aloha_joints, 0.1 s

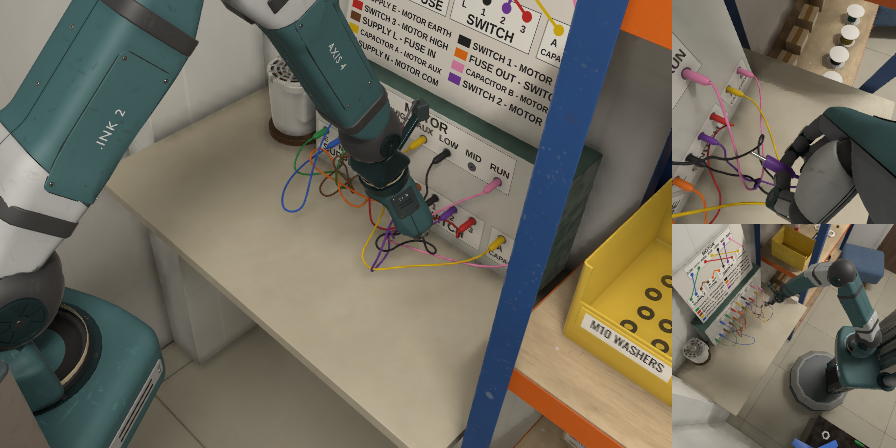R joints 33 38 113 9 103, 532 -273 982, 65 27 -71, -39 -68 -63, 0, tips 17 37 105, 19 56 108, 6 45 63. Torso joints 759. Base. Camera -256 -394 1717, 69 19 -70, 28 -96 1
[0.578, 0.665, 1.970, 0.156, 1.791, 0.00, 0.017, 0.037, 0.105, 0.019, 0.056, 0.108, 0.006, 0.045, 0.063, 0.759, 0.000, 0.000, 0.000]

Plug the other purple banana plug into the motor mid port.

[0.582, 0.664, 1.934, 0.220, 1.815, 0.00, 0.020, 0.054, 0.095, 0.022, 0.040, 0.097, 0.006, 0.045, 0.063, 0.759, 0.000, 0.000, 0.000]
